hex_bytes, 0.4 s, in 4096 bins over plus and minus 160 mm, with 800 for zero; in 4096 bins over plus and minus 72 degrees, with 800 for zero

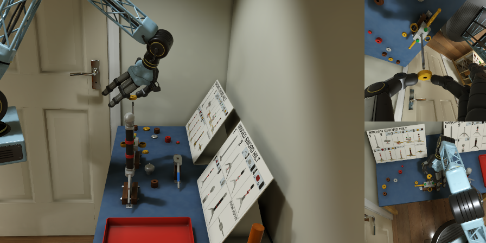R -181 492 1466, -41 84 35, -76 -10 -64, 27, tips 0 -28 158, 30 108 170, 0 23 161, -30 108 169. Camera 791, 2 37 93, 100 -4 0

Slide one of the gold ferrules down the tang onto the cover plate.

8367E58477D37FC81DEB780080080080080D7F780080080080080E7FB
